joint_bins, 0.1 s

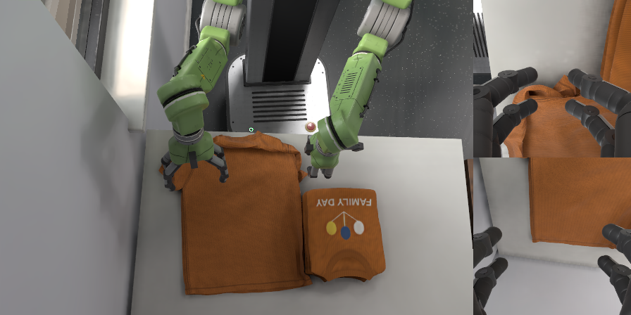R joints 17 -14 45 97 136 136 17, 500 -299 250, 37 0 -93, -13 99 -5, 99, tips 18 -57 147, 18 58 147, -18 58 147, -18 -58 147. L joints -27 -5 32 74 135 126 -19, 438 13 86, 0 0 -100, 100 -3 0, 29, tips 18 23 146, 18 -22 147, -18 -23 146, -18 22 146. Torso joints 807. Base. Camera 705 -216 1203, -25 1 -97, 5 100 0

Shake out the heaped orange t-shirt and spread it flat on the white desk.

128 128 128 128 128 128 128 201 128 128 128 128 128 128 128 128 128 128 128 128 128 132 123 124 132 122 135 59 128 128 128 128 128 128 128 128 128 128 128 128 128 128 128 128
